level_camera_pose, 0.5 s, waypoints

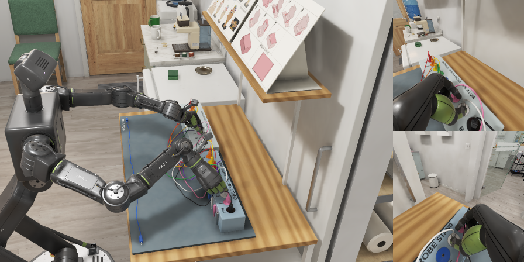R 122 1026 1206, 50 83 25, 47 -1 -88, 7, tips 15 31 124, 15 63 125, 7 44 73, -10 39 65, -22 40 58. L 41 1024 1606, 56 83 -4, -8 1 -100, 7, tips 15 -31 124, 16 -63 125, 7 -43 74, -10 -40 65, -21 -38 59. Base. Camera 1148, 1 54 84, 100 -2 0
R531756552550583525547499412007t500500500i500500500m500500500r500500500l500500500 L510756652556583496492501400007t500500500i500500500m500500500r500500500l500500500 B500500500

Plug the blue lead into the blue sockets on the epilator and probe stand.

R516744545536592513564486424008m500500501r500501501l501499502 L490744659539592502470514406008i500499500r500499501l501500500
